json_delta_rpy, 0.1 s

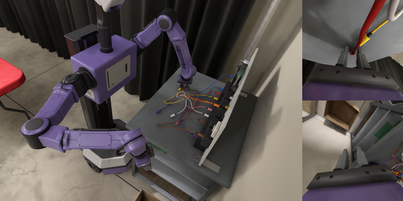R 543 -297 932, 20 21 -96, -72 70 0, 27. L 377 390 817, -21 37 -90, -87 -49 0, 27. Base. Camera 700 -607 1674, -34 61 -72, 82 56 8

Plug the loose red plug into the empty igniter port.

{"left": {"position": {"x": 0.4, "y": 0.1, "z": 0.0}, "grip": 0.00}}
